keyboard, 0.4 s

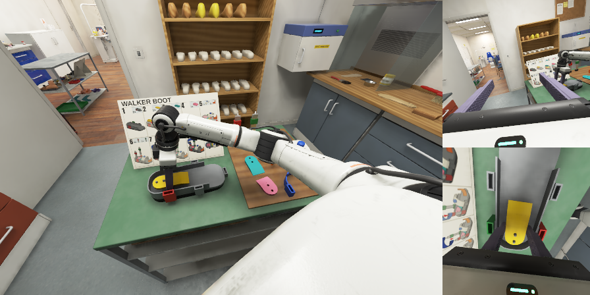R -198 466 341, -18 98 -6, 26 -1 -97, 57. L -490 165 -66, -6 7 100, 100 6 6, 128. Base. Head -35 42. Camera 525, 0 67 75, 100 0 0

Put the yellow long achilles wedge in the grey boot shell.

R> f9 x10
